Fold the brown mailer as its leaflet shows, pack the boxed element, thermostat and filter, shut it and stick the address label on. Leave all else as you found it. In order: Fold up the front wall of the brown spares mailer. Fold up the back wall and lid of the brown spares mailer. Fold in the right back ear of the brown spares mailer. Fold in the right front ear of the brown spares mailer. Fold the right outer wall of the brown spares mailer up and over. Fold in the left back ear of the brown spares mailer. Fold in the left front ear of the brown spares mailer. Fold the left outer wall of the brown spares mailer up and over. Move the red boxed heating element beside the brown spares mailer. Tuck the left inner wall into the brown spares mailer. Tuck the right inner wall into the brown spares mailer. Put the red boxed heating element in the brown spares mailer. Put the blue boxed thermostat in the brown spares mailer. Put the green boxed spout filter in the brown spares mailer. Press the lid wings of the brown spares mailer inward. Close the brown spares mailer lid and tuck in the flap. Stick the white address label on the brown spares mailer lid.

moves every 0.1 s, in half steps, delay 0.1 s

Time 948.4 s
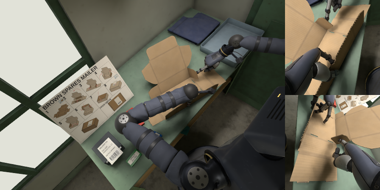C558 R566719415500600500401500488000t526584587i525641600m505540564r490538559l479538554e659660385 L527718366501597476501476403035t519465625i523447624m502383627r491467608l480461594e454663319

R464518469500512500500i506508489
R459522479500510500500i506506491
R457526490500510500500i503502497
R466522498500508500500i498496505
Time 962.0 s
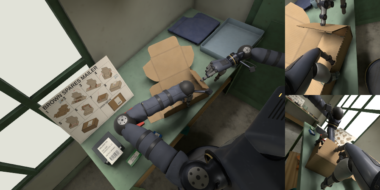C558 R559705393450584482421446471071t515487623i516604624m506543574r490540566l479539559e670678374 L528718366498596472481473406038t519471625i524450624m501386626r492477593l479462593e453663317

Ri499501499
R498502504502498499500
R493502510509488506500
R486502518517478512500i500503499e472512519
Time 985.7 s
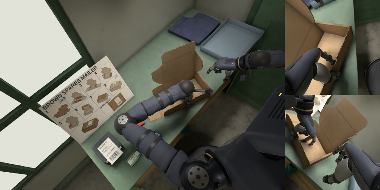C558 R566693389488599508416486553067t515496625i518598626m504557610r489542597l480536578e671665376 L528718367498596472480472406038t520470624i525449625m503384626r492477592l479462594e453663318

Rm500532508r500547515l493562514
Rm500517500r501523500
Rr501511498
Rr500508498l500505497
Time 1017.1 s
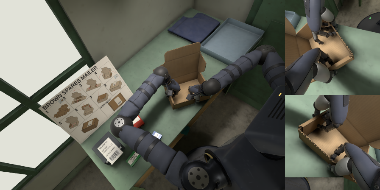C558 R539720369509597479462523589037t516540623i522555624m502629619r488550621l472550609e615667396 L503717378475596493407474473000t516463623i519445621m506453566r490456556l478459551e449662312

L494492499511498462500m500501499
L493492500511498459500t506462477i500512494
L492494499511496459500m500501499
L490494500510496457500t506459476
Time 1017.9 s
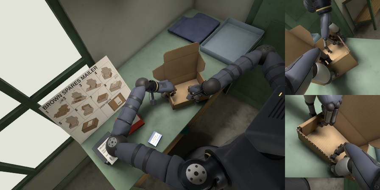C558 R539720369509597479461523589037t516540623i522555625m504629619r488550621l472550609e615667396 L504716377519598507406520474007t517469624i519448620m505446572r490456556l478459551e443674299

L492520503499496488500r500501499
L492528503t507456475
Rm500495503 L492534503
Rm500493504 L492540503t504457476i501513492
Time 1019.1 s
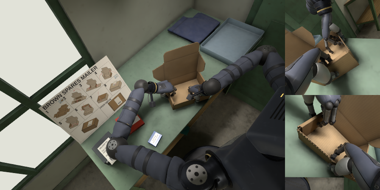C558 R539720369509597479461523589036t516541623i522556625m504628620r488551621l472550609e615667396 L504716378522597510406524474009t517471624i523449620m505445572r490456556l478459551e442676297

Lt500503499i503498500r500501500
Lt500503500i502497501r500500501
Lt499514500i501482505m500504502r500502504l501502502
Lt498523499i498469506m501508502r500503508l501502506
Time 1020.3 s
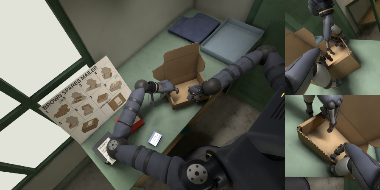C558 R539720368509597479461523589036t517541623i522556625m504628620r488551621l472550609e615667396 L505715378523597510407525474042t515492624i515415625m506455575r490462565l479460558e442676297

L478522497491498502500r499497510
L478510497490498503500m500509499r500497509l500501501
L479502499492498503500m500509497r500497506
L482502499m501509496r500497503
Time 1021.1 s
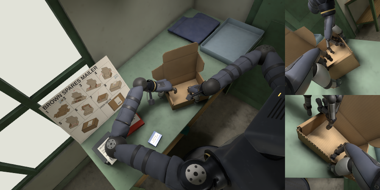C558 R538720368509597479461523589036t517541623i522555625m505628620r487551621l472550609e615667396 L502713377520598506406521472036t515492624i515415625m507466573r490459571l479461560e442674297

R506514498t500504499i500497499m500498501r500499500 L497482500m500497499r500500498
R506510498t500499500i500501500m499500500r500501500l500501500 L494456499m500496500r500500498e494474499
R506506498t500498500i500502500m499500500r500502500l500502500 L492442499m499495501r500500498
R506504498t500497500i500503500m499500500r500504500l500504500 L493442498m499495501r500500498
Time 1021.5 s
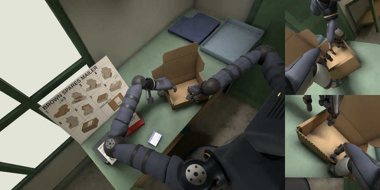C558 R539720368510597478461524589039t517539624i522557625m505629619r487552621l472551609e615667396 L501705377520598506406521472039t515492624i515415625m507461572r490459568l478461560e441670297

R503500498t500496500i500504500r500504500l500505500 L494462499m500496502
R502498499t499480501i500520500m499488505r500518500l500518500 Lm500497502r500501499
R500494500t499475501i499525500m499479506r500522500l500523500 Lr500501499
R500494500t499480500i499518500m499475506r501518500l500522500
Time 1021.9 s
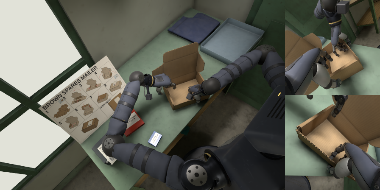C558 R539719368511597477461526589061t516522625i522576625m504619623r487569622l472568610e615667396 L501700377520598506406521472041t515492624i515415625m506457574r490460567l478461560e441668297

R500496500t499489500m499482503r500513500l500517500
Rm500496501r500508500l501510499
Rm500503500l501504499
hold
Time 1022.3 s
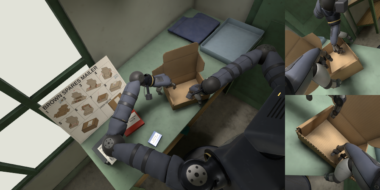C558 R539718368511597476461526589068t515511625i521583625m504605626r488582622l473585609e615667396 L501700377520598506406521472041t515492624i515415625m506457574r490460566l478461560e441668297

Rr500501500
hold
L500500497
Rm500498500 L502500496
Rm500496500
Rm500494500 L502500499
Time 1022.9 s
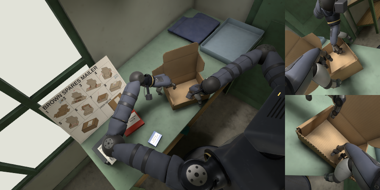C558 R539718368511597476461526588069t515511625i521583625m504605626r488583622l473585609e615667396 L501700377520598506406521472041t515492624i515415625m506457574r490460566l478461560e441668297

Rm500494500
Rm500494500
Rm500494500
Rm500493500
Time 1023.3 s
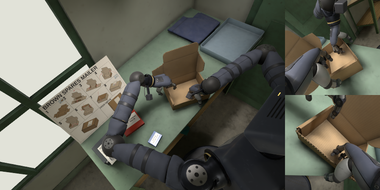C558 R539718368511597476461526588065t515511625i521583625m504598626r488583622l473585609e615667396 L501700377520598506406521472041t515492624i515415625m506457574r490460566l478461560e441668297

Rm500493500
Rm500493500 Lt500501500i500498500
Rm500494500 Lt500509500i500488498m499497509r500500503
Rm500494500 Lt499525496i502473492m498482529r499495523l501502509
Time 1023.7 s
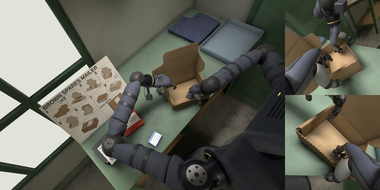C558 R539718368511597476461526588060t515511625i521583625m504589626r488583622l473585609e615667396 L501700377520598506406521472043t515493624i515413625m506457575r490460567l478461560e441668297

Rm500495500 Lt500535488i505466487m498443539r497464546l498485537
Lt499532484i505471486m499421522r496422537l493445542
Li504482489m500439503r499418510l488419515
Lt500508492l491433487
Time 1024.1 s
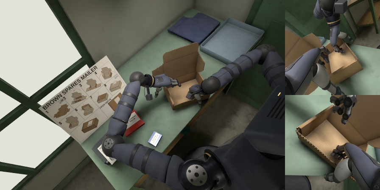C558 R539718368511597476461526588057t515511625i521583625m504583626r488583622l473585609e615667396 L501700377520598506406521472096t515528614i519379613m504402617r487422615l476444600e441668297

Lt501503496m500489495r501481491l498467479
Lr500495497
R500498500 L500498500r500498499l501496495
R500488500e501484502 L500488500e499486498
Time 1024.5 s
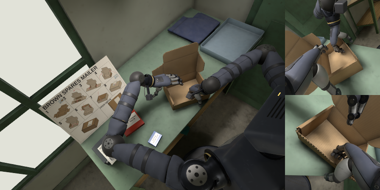C558 R539718368511597476461526588057t515511625i521583625m504583626r488583622l473585609e615667396 L501700377520598506406521472096t515536606i521370607m504371609r487370605l469376585e441668297

R500474500e501470502 L500474500e499472498
R502460499e500462500 L500460500e499464498
R502456499e500462500 L500454497e500462500
R500460500e500462500 L502458499e500462500
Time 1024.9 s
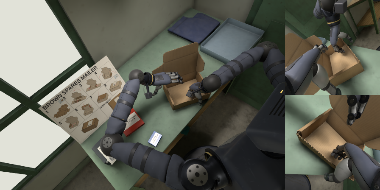C558 R539712368511597476461526588057t515511625i521583625m504583626r488583622l473585609e615659396 L501694377520598506406521472096t515536606i521370607m504370608r487369605l469374583e441661297

R500462500e500462500 L500464500e500462500
R500462500e500462500 L500464500e500462500
R500464500e500464500 L500464500e500462500
R500464500e500464500 L500462500e500464500
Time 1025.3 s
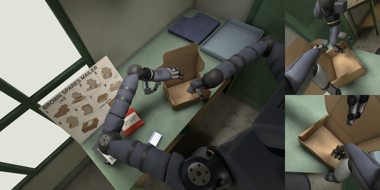C558 R539703368511597476461526588057t515511625i521583625m504583626r488583622l473585609e615651396 L501685376520598506406521472096t515536606i521370607m504370608r487369605l469374583e441653297

R500466500e500464500 L500464500e500466500
R500464500e500464500 L500466500e500466500
R500466500e500466500 L500468500e500464497
R500460500e500460500 L500460500e500460500
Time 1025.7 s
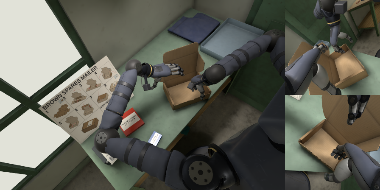C558 R539695368511597476461526588057t515511625i521583625m504583626r488583622l473585609e615643396 L501678377520598506406521472096t515536606i521370607m504370608r487369605l469374583e441645297

R502460499e500460500 L500460500e500460500
R502468499e502466499 L502468499e499464498
R500484500e502478499 L502484499e500476500
L500496500
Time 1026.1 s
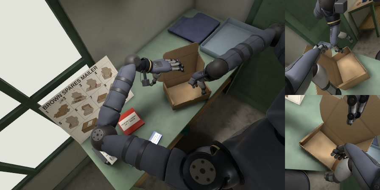C558 R539688368511597476461526588057t515511625i521583625m504583626r488583622l473585609e615636396 L501670376520598506406521472096t515536606i521370607m504370608r487369605l469374583e441638297

hold
hold
hold
hold
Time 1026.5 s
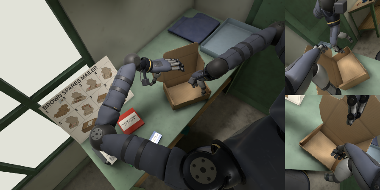C558 R539688368511597476461526588057t515511625i521583625m504583626r488583622l473585609e615636396 L501670377520598506406521472096t515536606i521370607m504370608r487369605l469374583e441638297

Rt500499500i499502501m500498499
Rt500493500i498508501m500484493r500490498l500497501
Rt500485500i496516500m501470477r501472486l503477498
Rt500481499i495518498m502467463r502459462l506457480
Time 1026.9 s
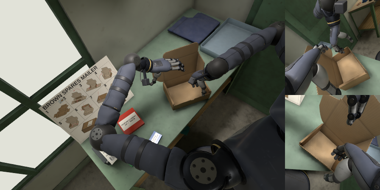C558 R539688368511597476461526588060t515503625i519593626m504564615r488569617l473577610e615636396 L501670377520598506406521472096t515536606i521370607m504370608r487369605l469374583e441638297

Rt500485498i496513497m502479463r502471455l505460457
Rt500492498r501489463l501481457
Rm500497491l501498476
Rm500500495l501501491
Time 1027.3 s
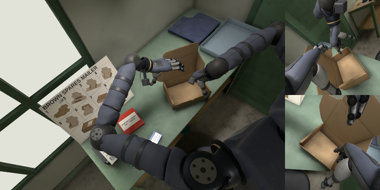C558 R539688368511597476461526588070t515488623i515603624m506543579r490540568l478538563e615636396 L501670376520598506406521472096t515536606i521370607m504370608r487369605l469374583e441638297

Rm500501496l501500498
Rm500501497l501500498
hold
Rl500501499
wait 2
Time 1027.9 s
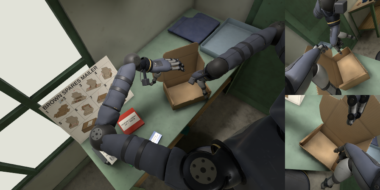C558 R539688368511597476461526588071t515488623i515604624m506544575r490540566l478539560e615636396 L501670376520598506406521472096t515536606i521370607m504370608r487369605l469374583e441638297

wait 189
R534498515505490504500t500509501i500496501 L471528485498494507500
R566496530509478508500t500517501i500488501 L440556468495490514500
R582496538511474512500t500516501i500488501 L431568459494490515500
R583494537510472510500t500513500i500491499 L433566461495490516500
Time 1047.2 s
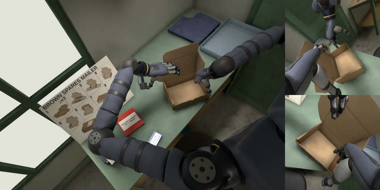C558 R548688373509598481452521585053t515501624i515594626m506544575r490540566l478539560e633636395 L492678372514599504407514467096t515536606i521370607m504370608r487369605l469374583e438639289

R581496537512472509500t500514500i500491499 L430566460495488516500e486502445
R579496538512474509500t500514500i500490500 L426562459495488514500e488500448
R581496537512474509500t500512500i500488500 L420552455496488511500e489498443
R581496537512474509500t500502500i500488500 L417538450496486508500
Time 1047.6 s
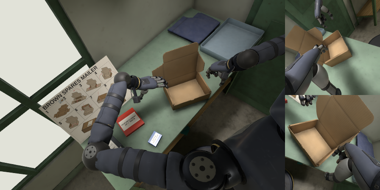C558 R565687381505600491434510575030t515517624i515582625m506544575r490540566l478539560e662634384 L477692363503600501409503459096t515536606i521370607m504370608r487369605l469374583e435640277

R581496537512474509500t500501500i500495500 L414524447498484504500
R574496534509474508500t500501500i500496500 L412516444500484503500
R547496522506484505500t500503500 L409516443500484500500
Rt501506499i501491499m500500499r500500499l500500499 L414522447500486500500
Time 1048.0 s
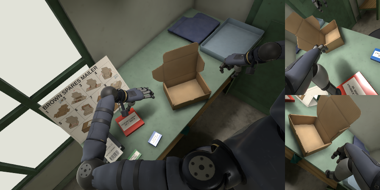C558 R580686388500600499422501563024t515520624i515574626m506544574r490540566l478539560e679632369 L460697353500600500414500450096t515536606i521370607m504370608r487369605l469374583e434639266

R500500503t500501500i500499500m500500499l501500500 L431548459500488500500
Rm500500501 L452570474498492501500
Rm500500501 L476552485
L494518495
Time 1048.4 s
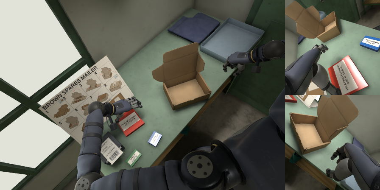C558 R581686389500600500421500561020t515522624i516571625m506543574r490540566l479539560e682631366 L444708344500600500418500442096t515536606i521370607m504370608r487369605l469374583e435641257

hold
hold
hold
hold
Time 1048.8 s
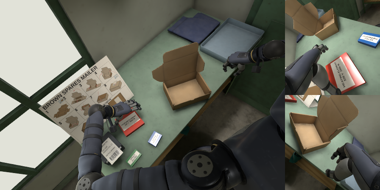C558 R582686389500600500421500561021t515522624i515571626m506543575r490540566l479539560e682631366 L444708344500600500418500442096t515536606i521370607m504370608r487369605l469374583e435641257

L500514500e500498503
L502528499e499500506
L502536499
L500536497
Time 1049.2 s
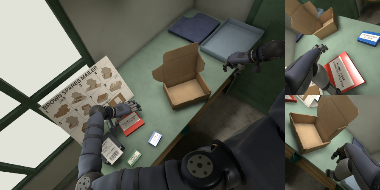C558 R582686389500600500421500561021t515522624i515571626m506543575r490540566l479539560e682631366 L444711343500600500418500442096t515536606i521370607m504370608r487369605l469374583e435641258

L500536497
L502534499
L500534500
L500534500
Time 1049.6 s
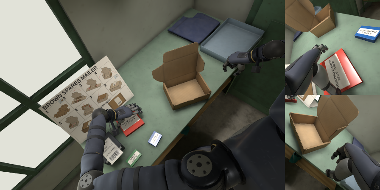C558 R582686389500600500421500561021t515522624i515571626m506543575r490540566l479539560e682632366 L445719343500600500418500442096t515536606i521370607m504370608r487369605l469374583e435643260

L500520500
hold
L500500500
hold
Lt500497504i500504504m500504504r500505504l502504505
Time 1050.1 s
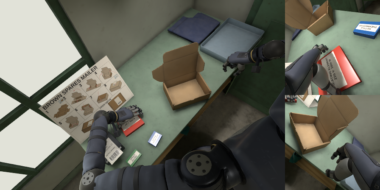C558 R582686389500600500421500561021t515522624i515571626m506543575r490540566l479539560e682632366 L444724343500600500418500442096t515536606i521370607m504370608r487369605l469374583e436645261

Lt500496505i500505504m500505504
Li500505504m500505504r500505504l502504505
Lt500497503i500505504m500505504r500505504l501505505
Lt500497502m500505504r500504504l501505505
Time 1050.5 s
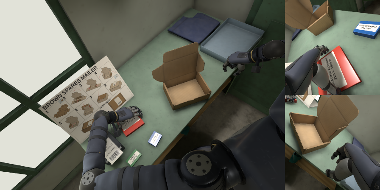C558 R582686389500600500421500561021t515522624i515571626m506543575r490540566l479539560e682632366 L444724343500600500418500442096t515532611i521376611m504375613r487375609l471379588e436645261

Lt500496502i500504503m500505504r500504504l501504504
Lt500497502i500504504m500505504r500505504l501503503
Lt500497502i500504504m500505504r500506504l500504504
Li500505504m500505504r500506504l500505504
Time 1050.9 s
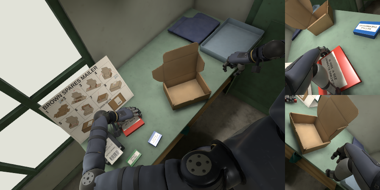C558 R582686389500600500421500561021t515522624i515571626m506543575r490540566l479539560e682632366 L444724343500600500418500442096t516527614i521381617m504382619r488382615l472385595e436645261

Lt500497502i500508505m500506504r500506504l500505504
Lt499496502i500504501m500506503r500506503l500504503
Lm500507503r500507503l500505503
Lt500497501i500507503m500502500r500502501l500506504
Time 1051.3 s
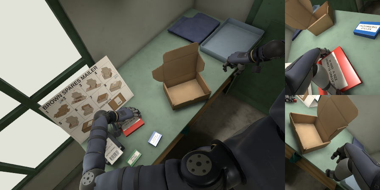C558 R582686389500600500421500561021t515522624i515571626m506543575r490540566l479539560e682632366 L445724343500600500418500442096t516524616i521385619m504387622r487387619l472392600e436645261

Lt500491504i500511505m500505500r500503501
Lt500483506i500515506m500508501r500505502
Lt500482506i499516506
hold
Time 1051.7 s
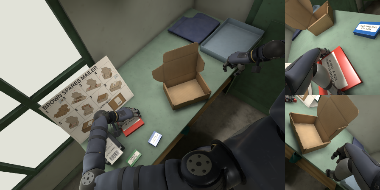C558 R582686389500600500421500561021t515522624i515571626m506543575r490540566l479539560e682632366 L444723343500600500418500442096t516523617i521386620m504387622r487387619l472396602e436645261

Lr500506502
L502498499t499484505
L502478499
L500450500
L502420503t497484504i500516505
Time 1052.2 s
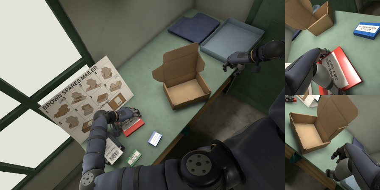C558 R582686389500600500421500561021t515522624i515571626m506543575r490540566l479539560e682632366 L445720343500600500418500442096t517523618i521386620m504387622r487387619l472396602e435644259

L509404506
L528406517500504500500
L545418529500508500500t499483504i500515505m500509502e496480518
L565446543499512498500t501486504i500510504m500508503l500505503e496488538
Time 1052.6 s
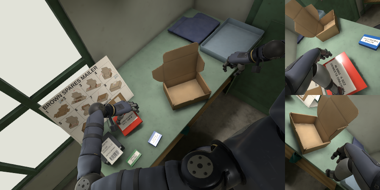C558 R582686389500600500421500561021t515522624i515571626m506543575r490540566l479539560e682631366 L448701345499600500417500444096t514508622i521400625m504394623r487392621l472396602e435638259

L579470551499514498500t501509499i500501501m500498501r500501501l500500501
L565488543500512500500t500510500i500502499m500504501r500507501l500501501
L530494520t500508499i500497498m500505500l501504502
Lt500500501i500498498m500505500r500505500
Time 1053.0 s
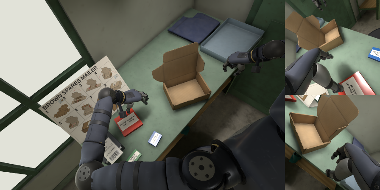C558 R582686390500600500421500561021t515522624i515571626m506543575r490540566l479539560e682631366 L462695355499600500413499451096t515512623i521405627m504398625r487397622l472398604e434639268

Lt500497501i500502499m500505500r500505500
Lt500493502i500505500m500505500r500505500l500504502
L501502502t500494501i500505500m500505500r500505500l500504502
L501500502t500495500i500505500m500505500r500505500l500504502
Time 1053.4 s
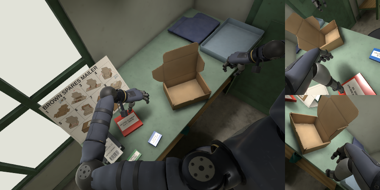C558 R582686389500600500421500561021t515522624i515571626m506543575r490540566l479539560e682631366 L462695354500600500413500451089t515509624i521406625m504405625r488403622l473403606e434639267

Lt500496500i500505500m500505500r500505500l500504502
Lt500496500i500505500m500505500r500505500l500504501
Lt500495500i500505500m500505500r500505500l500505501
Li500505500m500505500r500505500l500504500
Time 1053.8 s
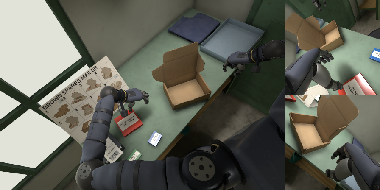C558 R582686389500600500421500561021t515522624i515571626m506543575r490540566l479539560e682631366 L462695354500600500413500451076t515502625i521412625m504411625r488409622l473410609e434639267

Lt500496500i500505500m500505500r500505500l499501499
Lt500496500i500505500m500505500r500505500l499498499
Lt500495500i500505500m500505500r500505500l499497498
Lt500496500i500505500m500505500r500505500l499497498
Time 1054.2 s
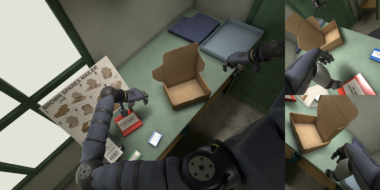C558 R582686389500600500421500561021t515522624i515571626m506543575r490540566l479539560e682631366 L462695354500600500413500451062t515496625i521420625m504418625r488417622l473417611e434639267

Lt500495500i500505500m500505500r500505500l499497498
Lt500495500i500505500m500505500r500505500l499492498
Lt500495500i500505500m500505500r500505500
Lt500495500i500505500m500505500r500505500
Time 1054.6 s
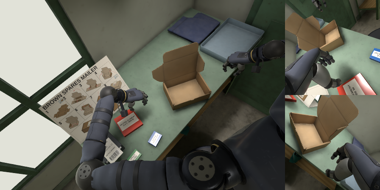C558 R582686389500600500421500561021t515522624i515571626m506543575r490540566l479539560e682631366 L462695354500600500413500451050t515490625i521426625m504425625r488423622l473414610e434639267

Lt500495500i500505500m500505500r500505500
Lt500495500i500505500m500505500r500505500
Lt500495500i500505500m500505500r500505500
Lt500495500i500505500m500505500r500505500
